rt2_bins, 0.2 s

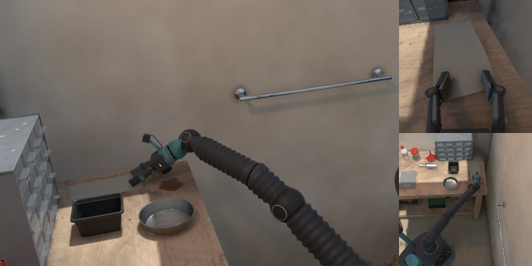R 900 59 898, 69 54 -48, 61 -79 0, 56. Camera -81 1003 1584, 55 -75 -38, -83 -56 -9

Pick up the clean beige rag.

0 128 128 128 128 127 128 134
